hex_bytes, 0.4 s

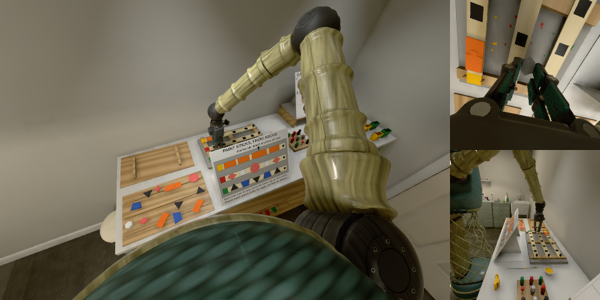R -45 724 666, 0 100 -1, 39 -1 -92, 23. Base. Head -27 50. Camera 818, 0 76 65, 100 0 0

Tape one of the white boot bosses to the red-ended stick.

96871F8A07FC80781ECDB800800800800800
